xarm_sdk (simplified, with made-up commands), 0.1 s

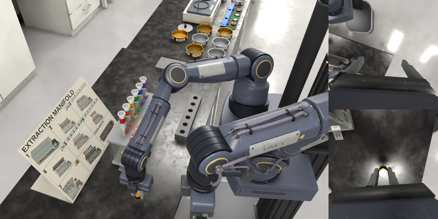R 477 207 45, 0 0 -100, -97 25 0, 26. L 281 450 431, 0 0 -100, 0 100 0, 110. Base. Camera 334 807 1115, 5 -70 -71, -100 -8 0
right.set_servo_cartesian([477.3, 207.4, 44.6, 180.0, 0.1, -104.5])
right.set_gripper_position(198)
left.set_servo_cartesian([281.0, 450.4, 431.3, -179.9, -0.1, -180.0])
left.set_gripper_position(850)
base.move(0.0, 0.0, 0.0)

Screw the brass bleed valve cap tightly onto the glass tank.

right.set_servo_cartesian([458.3, 176.3, 81.7, 180.0, 0.1, -101.7])
right.set_gripper_position(0)
left.set_servo_cartesian([280.9, 450.1, 431.5, -180.0, -0.1, -180.0])
base.move(0.1, 0.2, 0.0)
